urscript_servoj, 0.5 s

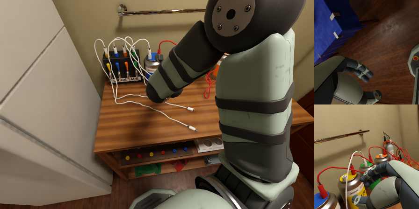R joints 153 1 17 130 69 25 124, 524 -321 272, 91 -9 -40, -4 -99 14, 26, tips 12 20 104, 20 59 105, 5 58 105, -8 34 55. L joints 158 -2 -72 121 15 -70 8, 120 439 251, -32 -70 -63, 40 -71 58, 26, tips 13 -20 104, 20 -59 105, 5 -59 105, -8 -34 56. Torso joints 595. Base. Head -27 50. Camera 121 -34 584, 57 -30 -77, -46 -89 0
servoj([2.6773, 0.0100, 0.2892, 2.2735, 1.2100, 0.4338, 2.1656]) # right
rq_move(172) # right
set_thumb([0.012, 0.020, 0.104]) # right
set_index([0.020, 0.059, 0.105]) # right
set_middle([0.005, 0.058, 0.105]) # right
set_ring([-0.008, 0.034, 0.055]) # right
servoj([2.7651, -0.0334, -1.2623, 2.1153, 0.2631, -1.2236, 0.1458]) # left
rq_move(172) # left
set_thumb([0.013, -0.020, 0.104]) # left
set_index([0.020, -0.059, 0.105]) # left
set_middle([0.005, -0.059, 0.105]) # left
set_ring([-0.008, -0.034, 0.056]) # left
set_torso([0.595])
set_base([0.000, 0.000, 0.0000])
set_head([-0.4798, 0.8723])

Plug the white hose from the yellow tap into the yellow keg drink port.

servoj([2.9507, 0.4152, 0.2756, 2.3633, 1.1329, 0.3983, 1.4166]) # right
rq_move(173) # right
servoj([2.7652, -0.0363, -1.2610, 2.1151, 0.2634, -1.2259, 0.1471]) # left
set_thumb([0.013, -0.019, 0.104]) # left
set_head([-0.4786, 0.8723])
